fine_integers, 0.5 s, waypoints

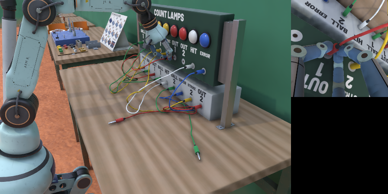R 590 -54 187, 46 -1 -89, -9 99 -5, 4, tips 0 -21 145, 2 2 144, -7 1 147. Base. Camera 114 -923 473, 35 83 -43, 91 -41 -3
59045,-5353,18739,-1331,26635,-414,409,0,-2093,14453,156,175,14435,-676,115,14721,0,0,0

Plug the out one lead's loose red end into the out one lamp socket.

59060,-5401,18673,-1384,26583,-397,734,0,-1648,14253,-447,-222,13987,15,-280,14226,13,-3,1
